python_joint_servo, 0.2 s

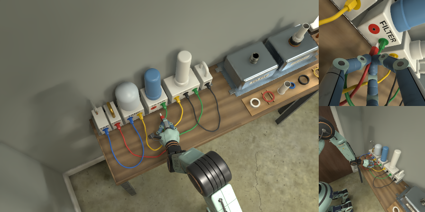R joints -7 31 126 25 -47 52, 559 3 83, 84 -19 -52, 6 -90 43, 2, tips 0 -9 146, 6 3 144, -9 7 147. Torso joints 235. Base. Camera 173 210 1414, 33 -16 -93, -44 -90 -1
arm.servo_j([-0.130, 0.535, 2.208, 0.433, -0.822, 0.915])
arm.gripper.move(0.002)
arm.move_thumb(0.000, -0.009, 0.146)
arm.move_index(0.006, 0.003, 0.144)
arm.move_middle(-0.009, 0.007, 0.147)
torso.move(0.235)
base.move(0.000, 0.000, 0.000)

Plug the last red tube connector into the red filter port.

arm.servo_j([-0.061, 0.567, 2.194, 0.164, -0.838, 1.003])
arm.gripper.move(0.000)
arm.move_thumb(0.000, -0.005, 0.144)
arm.move_index(0.002, 0.001, 0.142)
arm.move_middle(-0.002, 0.001, 0.143)
